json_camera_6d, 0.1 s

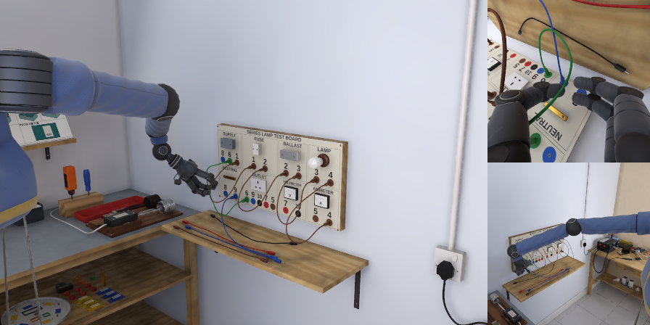R -128 113 2098, 77 60 21, -49 35 79, 12, tips 0 -18 159, 15 17 160, -15 17 160. Base. Camera 1577, -1 -97 -24
{"arm": {"position": [-0.128, 0.113, 2.098], "rotation": [-0.406, 0.715, -0.569, -0.494, 0.353, 0.795], "gripper": 0.012, "thumb": [0.000, -0.018, 0.159], "index": [0.015, 0.017, 0.160], "middle": [-0.015, 0.017, 0.160]}, "base": [0.000, 0.000, 0.000]}

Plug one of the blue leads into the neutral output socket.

{"arm": {"position": [-0.160, 0.113, 2.091], "rotation": [-0.413, 0.709, -0.571, -0.495, 0.352, 0.795], "gripper": 0.012, "thumb": [0.000, -0.018, 0.159], "index": [0.015, 0.017, 0.160], "middle": [-0.015, 0.017, 0.160]}, "base": [0.000, 0.000, 0.000]}
